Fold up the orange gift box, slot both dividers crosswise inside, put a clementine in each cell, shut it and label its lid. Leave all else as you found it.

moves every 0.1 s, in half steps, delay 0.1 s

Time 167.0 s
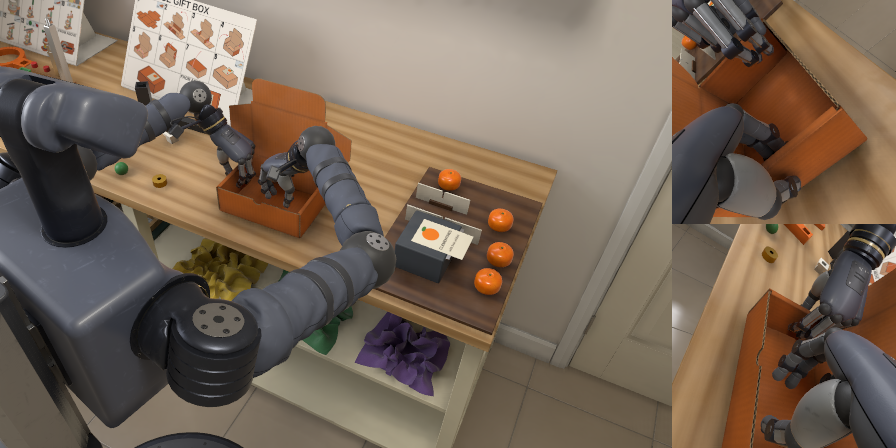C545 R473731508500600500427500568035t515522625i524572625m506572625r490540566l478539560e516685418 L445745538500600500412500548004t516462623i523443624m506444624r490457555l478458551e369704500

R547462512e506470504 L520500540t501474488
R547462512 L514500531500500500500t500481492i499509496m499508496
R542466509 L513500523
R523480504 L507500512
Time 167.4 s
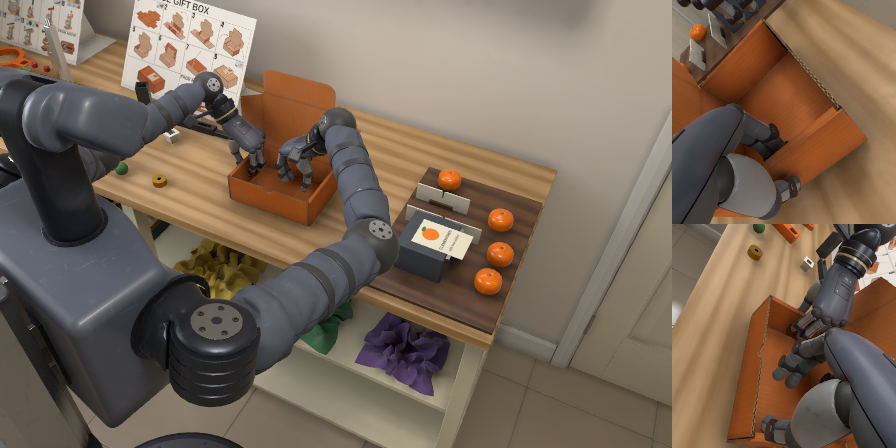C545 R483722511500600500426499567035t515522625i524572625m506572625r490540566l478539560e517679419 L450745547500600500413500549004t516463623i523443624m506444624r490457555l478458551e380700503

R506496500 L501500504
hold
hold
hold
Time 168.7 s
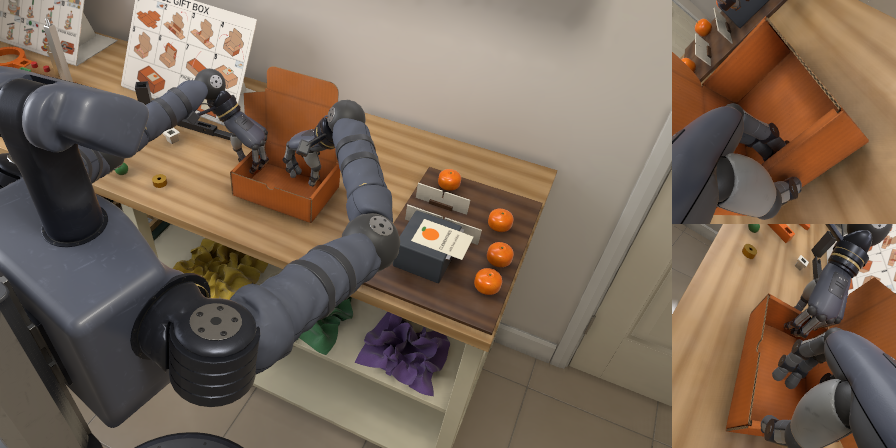C545 R486720511500600500426500567035t515522625i524572625m506572625r490540566l478539560e517678419 L451744549500600500411500546007t515464624i523442624m506442624r490457555l478458551e382699503

L499496498t500503500i500496500m500497500
L500494500499496498500t500510500i500491501m500491501r500501502l500501501
L500488500499494498500t500510500m500491501r500502506l501502505
L499454498499494498500r500501504l500501503
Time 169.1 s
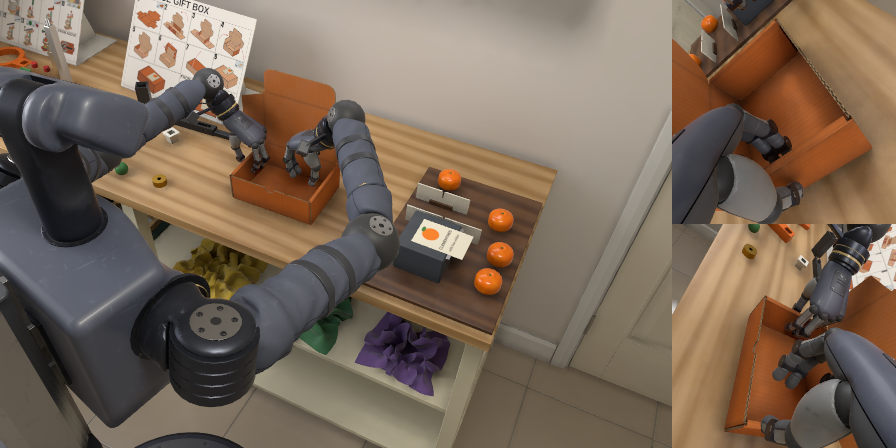C545 R486720511500600500426500567035t515522625i524572625m506572625r490540566l478539560e517678419 L451743549500600500410500543021t515471624i523434625m506435625r490458557l478459552e380700503

L495420498498490494500i500498500m500497500r500501507l501501505
L484410491496474491500i500498500r500501505l501501504e443488503
L473422480498458488500r500501504e413500491
L465436475499448487500r500500502l500500502
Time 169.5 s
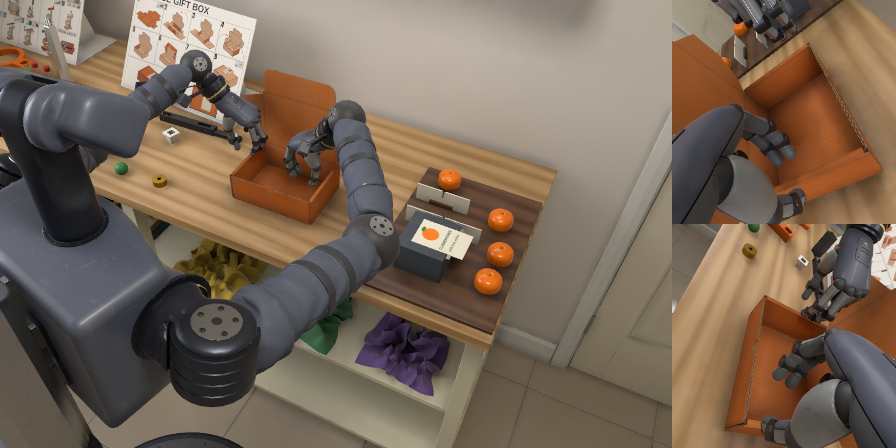C545 R487720511500600500426500567035t515522625i524572625m506572625r490540566l478539560e517678419 L449727548506600499404506528030t515476624i523431625m506431625r490459564l479461558e373698504

L462444474499444486500r500500501l500500501
L463448471497444486500
L468450472498448488500
L482470481497468493500
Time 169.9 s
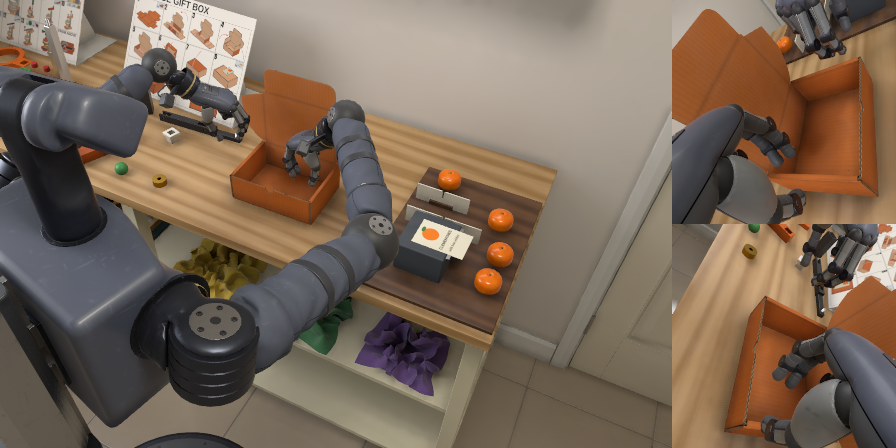C545 R486720511500600500426500567035t515522625i524572625m506572625r490540566l478539560e517678419 L441714542515599503402515487030t515476624i523430625m506430625r490459566l479461559e351698499

L495490493
hold
L501502502500500500500
L500500500
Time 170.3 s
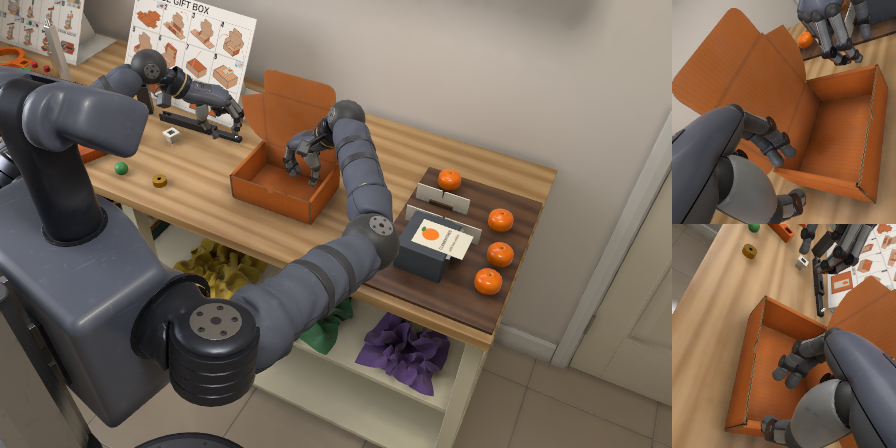C545 R486720511500600500426500567035t515522625i524572625m506572625r490540566l478539560e517678419 L440712541517598503404518478030t515476624i523430625m506430625r490459566l479461559e345696497

R505496496501504502500t500505500i500496500m500496500 L500498496t500497500i500503500m500503500
R534480487506524504500m500495500 L505492479492496497500t500493499m500503499
R564466477510544505500t500501500i499500500m500499500 L508488460484492493500t500498500m500502500
R578458468511554506500t501508498i499497499m500496498r500500499l501500499 L510484449482490492500t500493499i500504499m500504499
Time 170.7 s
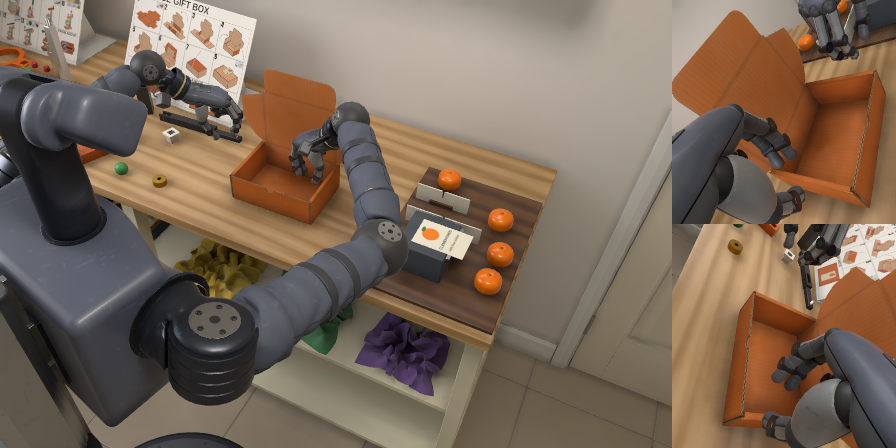C545 R491717510498600503435496576027t515526625i524568625m506568625r490540566l478539560e521678416 L440711538519598500405519475023t515472623i523433625m506433625r490459566l479461559e344696496

R579456465511556506500t500501500i500498500m500498500r500500501l501500500 L511482446480490493500t501483495i499509497m500509497r500500497l500500497
R579462465511554506500t500506499i500497500m500497500r500500499l500500499e556484423 L509484451480492493500t500498500i500502500m500501500r499500500l501500500
R582470462508554505500t501511497i500495499m500494499r500500497l500500497e547482428 L508486454482492492500t500508502i501496501m500496502r500500501l500500501
R583482455504550505500t500498500i501500500m500501500r500500501l500499500e539488429 L509486451481490490500t499512503
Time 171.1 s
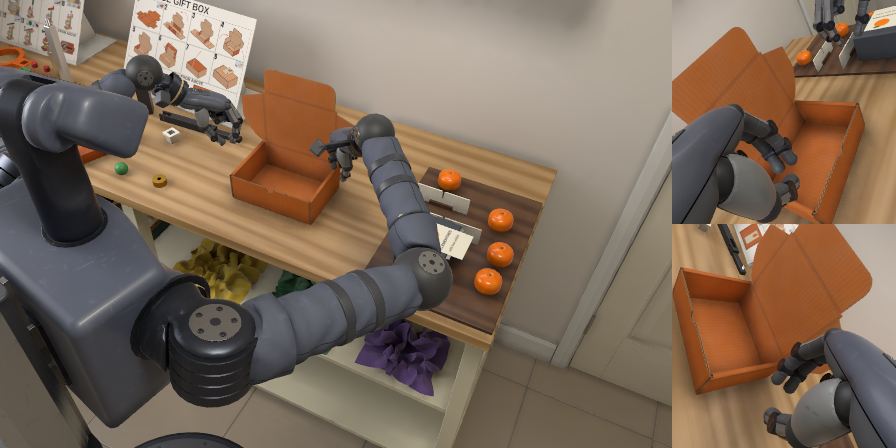C545 R509708502497599513472487595020t515531624i523566625m506566625r490540565l479539559e535676399 L443707526525596487408520466011t516464622i523438624m506437624r490460565l479461558e341696495

R583492449500544504500r500500501l500500501e532492432 L508484450481490490500i500497501l500500501
R582500445496538501500t499492502i500503501r500500502 L508484450482492492500
R578508442494534502500 L509486451480492493500
R578512442493532503500 L510486453480492493500
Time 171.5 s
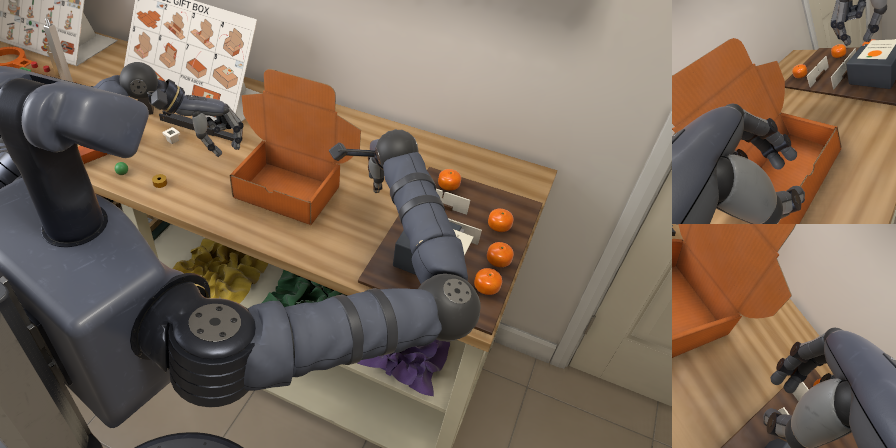C545 R527707491499599514504486599024t515528624i524567625m506567625r490540566l478539559e542674384 L445704514533591476412520456024t515473624i524433626m506433625r490459566l479461560e338697492

R578512442492532501500 L511484451482490492500
R578512442494532500500 L510486449482490492500
R578514440494532500500e510494449 L508486450481492490500
R578514440492532501500e508492454 L509486451481492490500
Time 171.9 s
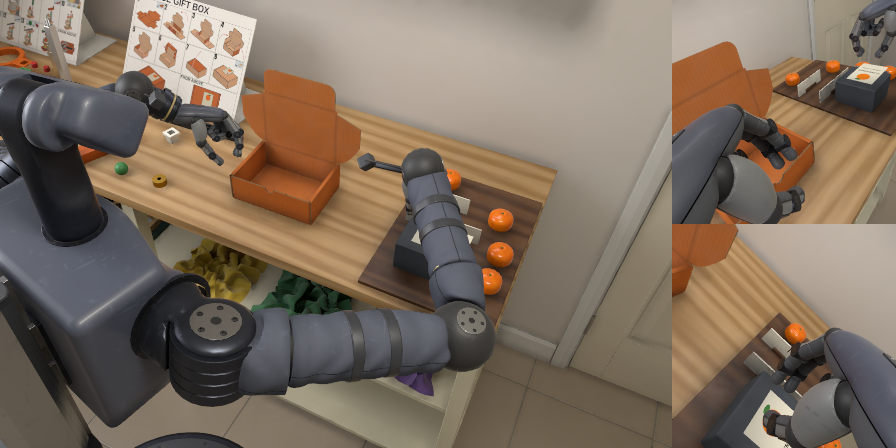C545 R545710478500600509529491595025t515527624i523567625m506567625r490540566l478539559e546674372 L447700503541585466417518447025t515473624i524433626m506433625r490459566l479461560e336698491

R578512442492530501500e506492459 L509486451480490493500
R579512444494530502500e504492462 L509486451480490493500
R578512442494532502500 L509486451482492492500
R578512442492532501500 L509486451482492492500
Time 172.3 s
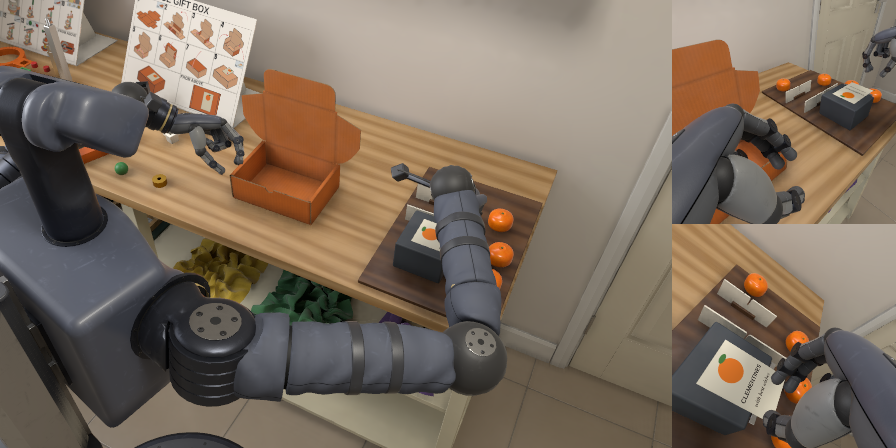C545 R562713464500600504551497586025t515527624i523567625m506567625r490540566l478539559e547672362 L450697492549576458423515439025t515473624i524433626m506433625r490459566l479461560e335700489

R573510446494530500500 L508488454482492492500
R543506466496518501500 L504492473489494494500
R513502489 L501496491
R500500500499500498500
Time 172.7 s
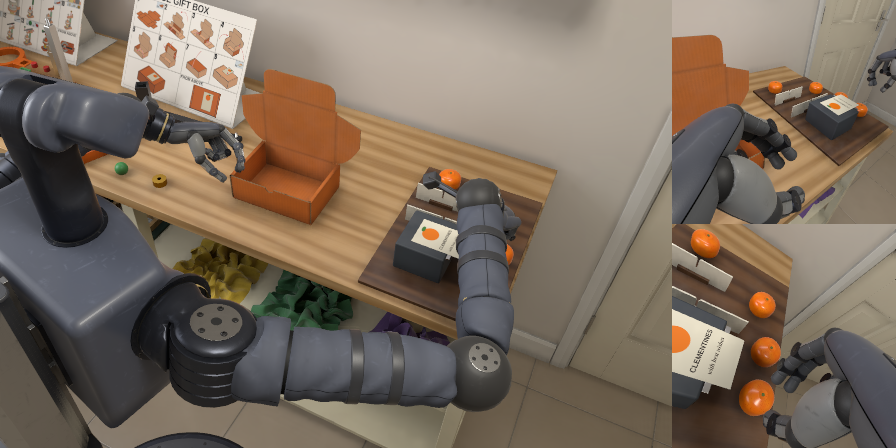C545 R575715455499600500565501576025t515527624i523567625m506567625r490540566l478539559e547672356 L451694484555569453427513433025t515473624i524433626m506433625r490459566l479461560e335703487

R499500503
hold
hold
hold
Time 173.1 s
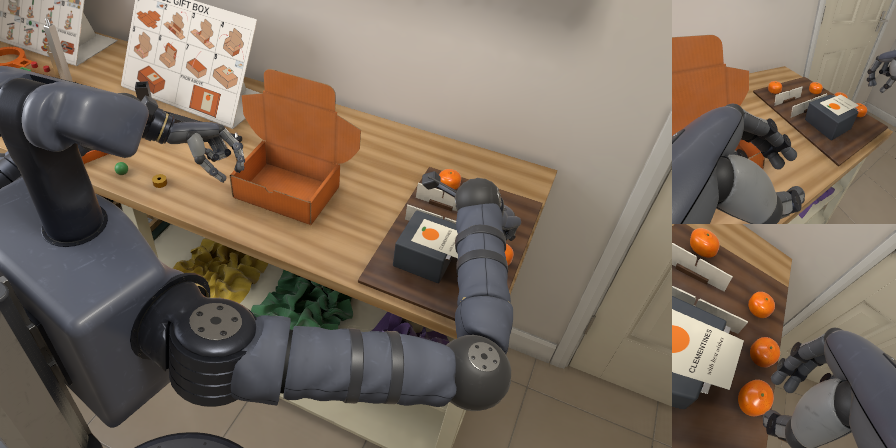C545 R575715455500600500565500576025t515527624i523567625m506567625r490540566l478539559e547672356 L451694484555569453426513433025t515473624i524433626m506433625r490459566l479461560e335703487

R498498501
hold
hold
hold
B504500504
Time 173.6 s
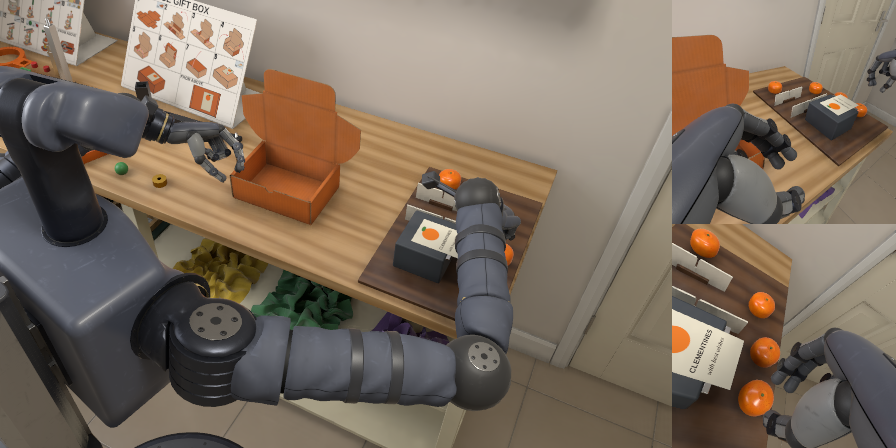C545 R575715455500600500565500576025t515527624i523567625m506567625r490540566l478539559e547672356 L451694484555569453426513433025t515473624i524433626m506433625r490459566l479461560e335703487

B515500514
B530501527
R504506511 B543501539
R503506514 L504506511 B551502545
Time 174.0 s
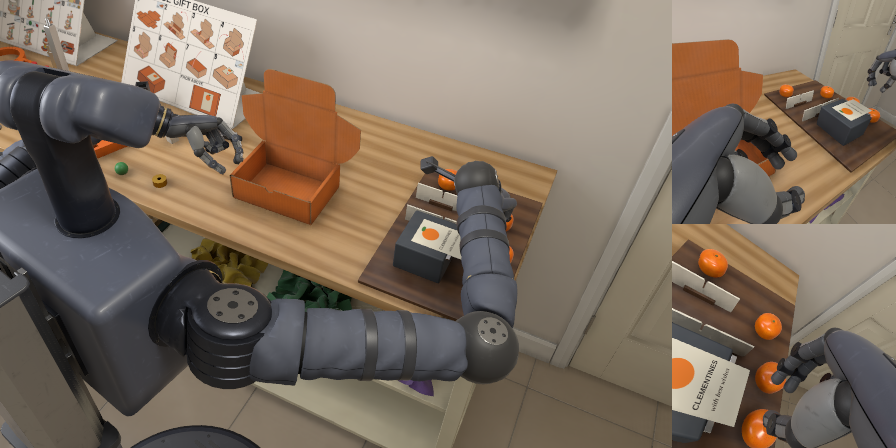C545 R575714471500600501560499580025t515527624i523567625m506567625r490540566l478539559e552672367 L450694492557569457431513429025t515473624i524433626m506433625r490459566l479461560e335703488

B554502548
B550502545
B542501537
B529501526
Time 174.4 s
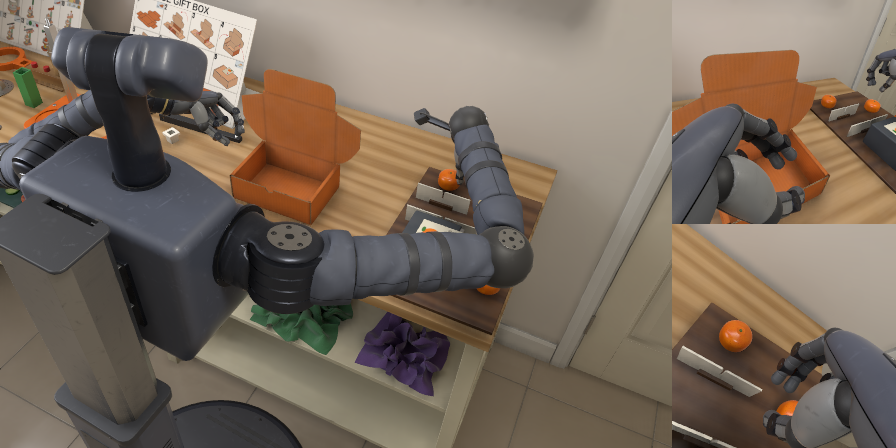C545 R574715513500600500549500587025t515527624i523567625m506567625r490540566l478539559e566672407 L448695517563569464441512420025t515473624i524433626m506433625r490459566l479461560e334703495

R501496494 B513500513
R501496490 L499496492
hold
hold
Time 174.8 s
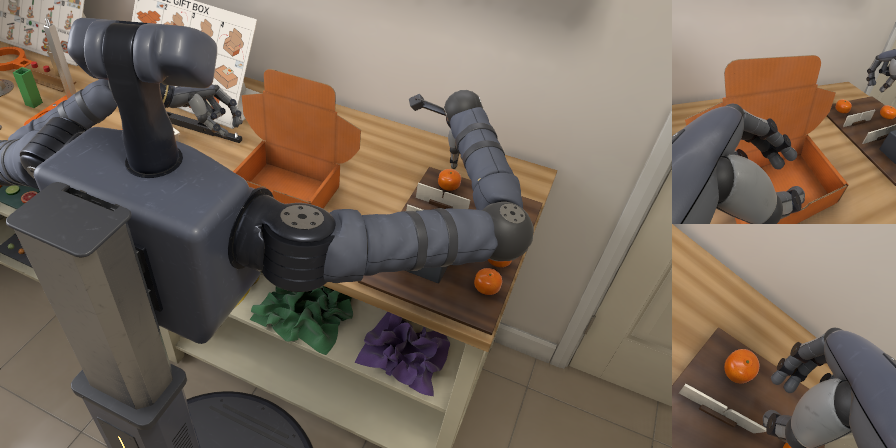C545 R573714522500600500546500589025t515527624i523567625m506567625r490540566l478539559e569672420 L446694521564569467444513418025t515473624i524433626m506433625r490459566l479461560e333703497

hold
hold
hold
hold
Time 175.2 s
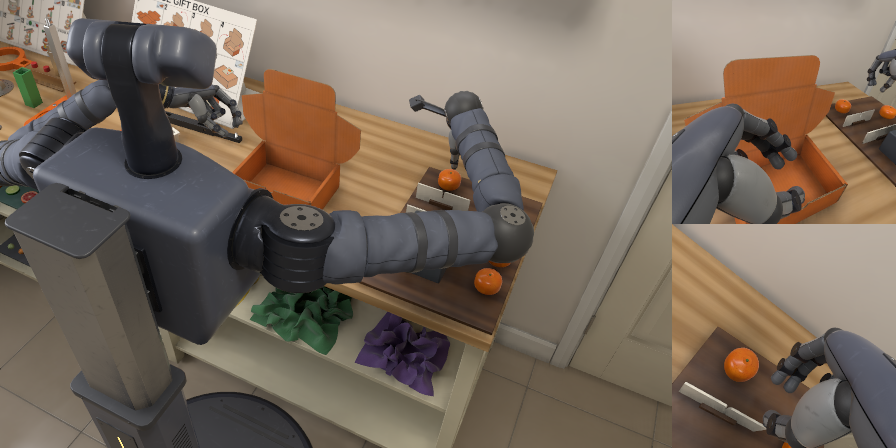C545 R573715522500600500546500589025t515527624i523567625m506567625r490540566l478539559e569672420 L446695522564569467444512418025t515473624i524433626m506433625r490459566l479461560e333703497

hold
hold
hold
Re498514500
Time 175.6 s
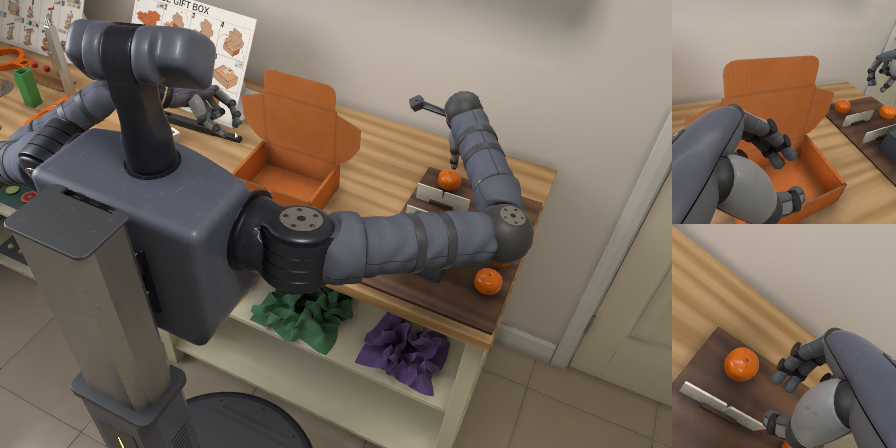C545 R573714522500600500546500589025t515527624i523567625m506567625r490540566l478539559e569672420 L446694521564569467444513418025t515473624i524433626m506433625r490459566l479461560e333703497

Re494532503
Re492540503
Re491540505
Re487544510
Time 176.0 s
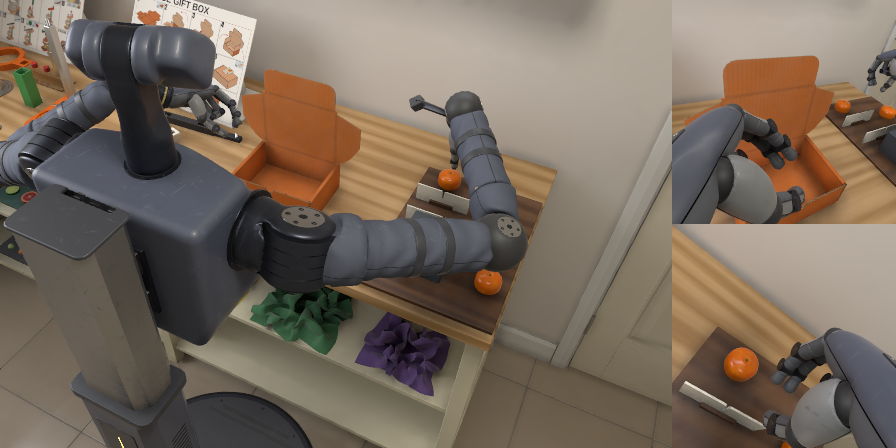C545 R573714522500600500546500589025t515527624i523567625m506567625r490540566l478539559e568677420 L446694521564569467444513418025t515473624i524433626m506433625r490459566l479461560e333703497

Re485546510
Re484544512
Re482544513
Re480544515
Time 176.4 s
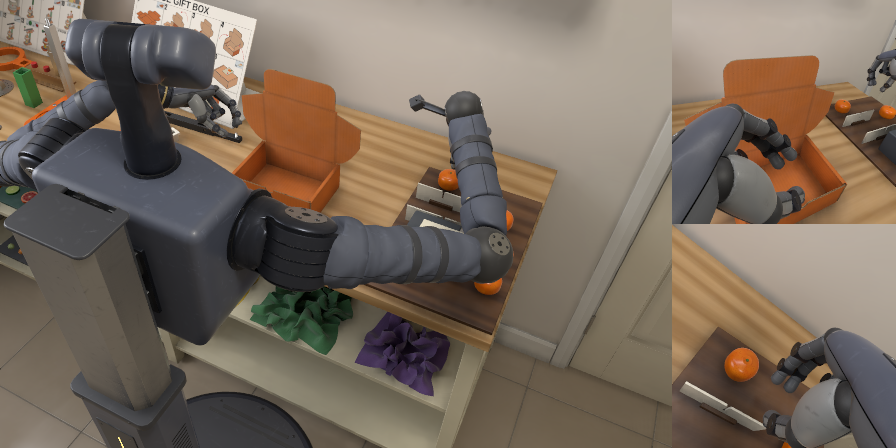C545 R573714522500600500546500589025t515527624i523567625m506567625r490540566l478539559e565687422 L446694521564569467444513418025t515473624i524433626m506433625r490459566l479461560e333703497

Re482536515
hold
hold
R500538500
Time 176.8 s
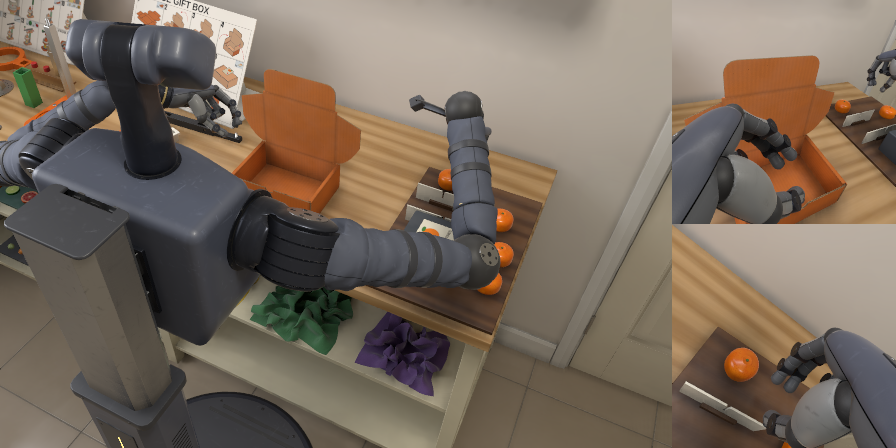C545 R573714522500600500546500589025t515527624i523567625m506567625r490540566l478539559e562694425 L446694521564569467444513418025t515473624i524433626m506433625r490459566l479461560e333703497

R502574502
R504590501
R504586501
R502568500
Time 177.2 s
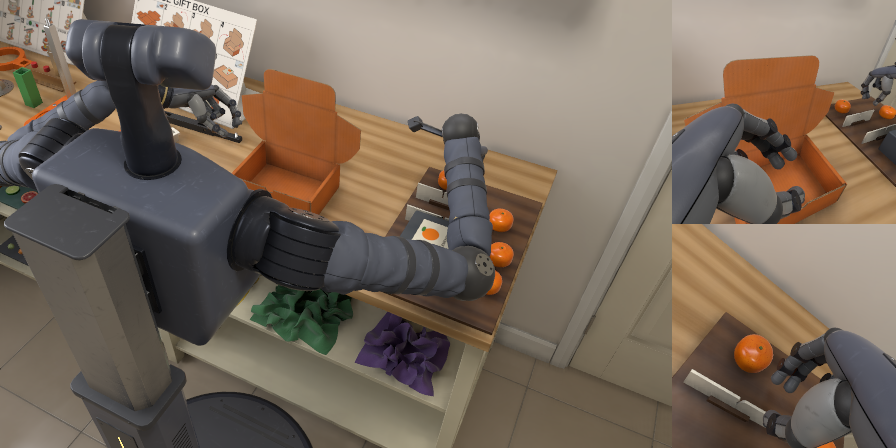C545 R574730522500600500546500589025t515527624i523567625m506567625r490540566l478539559e560699422 L446694521564569467444513418025t515473624i524433626m506433625r490459566l479461560e333703497

R502548500
R500538500
R500534498500498500500
R500520500
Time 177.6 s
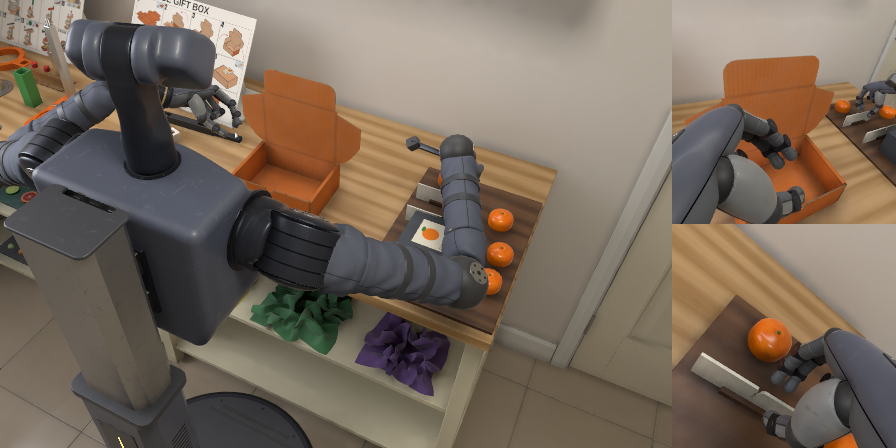C545 R574741522500600500545500589025t515527624i523567625m506567625r490540566l478539559e558704421 L446694521564569467444513418025t515473624i524433626m506433625r490459566l479461560e333703497

hold
hold
hold
Rt500506500i500495500m500496500
hold
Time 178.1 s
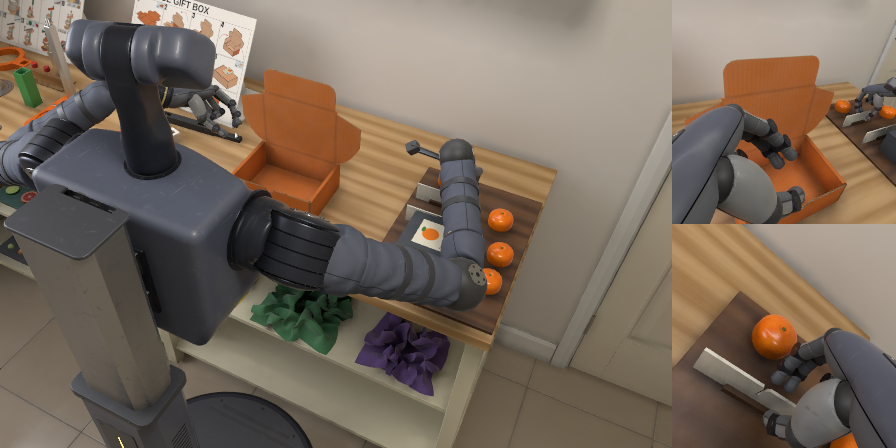C545 R574742522500600500545500589025t515527624i523567625m506567625r490540566l478539559e558705421 L446694521564569467444513418025t515473624i524433626m506433625r490459566l479461560e333703497

Rt500505500i500495500m500496500
Rt500504500i500495500m500496500
Rt500504500i500495500m500496500
Rt500504500i500495500m500496500
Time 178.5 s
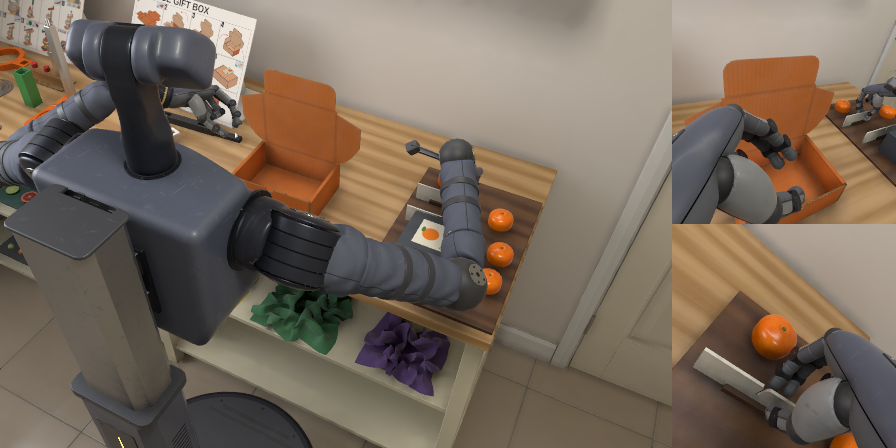C545 R574742522500600500545500589012t515534624i524560626m506561625r490540566l478539559e558705421 L446694521564569467444513418025t515473624i524433626m506433625r490459566l479461560e333703497

Rt500504500i500494500m500496500
Rt500504500i500494500m500496500
Rt500504500i500494500m500495500
Rt499500500i500498499m500495500
